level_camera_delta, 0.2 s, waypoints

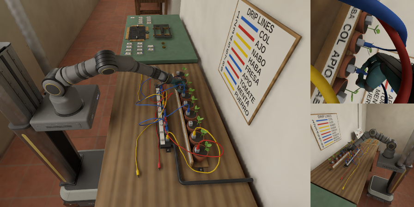R 174 684 798, 58 58 -57, 71 -2 70, 2, tips 13 28 90, 15 48 92, 5 38 53. Base. Camera 1613, 0 70 71, 100 0 0

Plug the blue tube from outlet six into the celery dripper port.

R499509500500488501498t504518490i504481487m500499501 B500500500
